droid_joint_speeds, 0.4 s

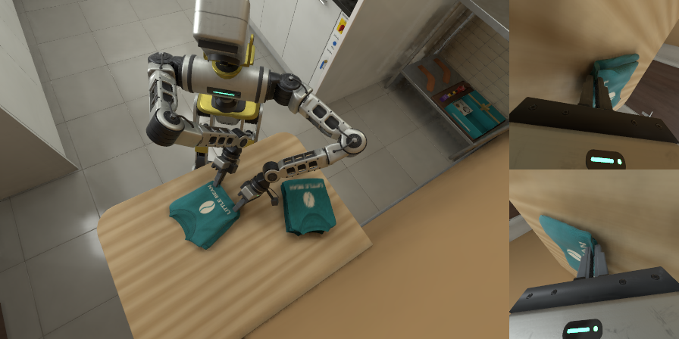R joints 106 -14 -120 114 -111 91 79, 352 11 825, 63 -28 -72, -53 52 -67, 5. L joints 92 55 -116 125 -140 34 143, 441 104 824, 50 -48 -72, 52 -50 70, 6. Torso joints 328. Base. Camera 702 79 1768, -42 7 -91, -10 99 12

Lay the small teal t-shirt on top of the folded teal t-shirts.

[-0.01, -0.01, -0.02, -0.01, -0.01, -0.01, 0.01, 1.00, -0.23, 0.08, 0.15, 0.00, -0.23, -0.07, 0.05, 0.67, 0.006, 0.000, 0.000, 0.000]
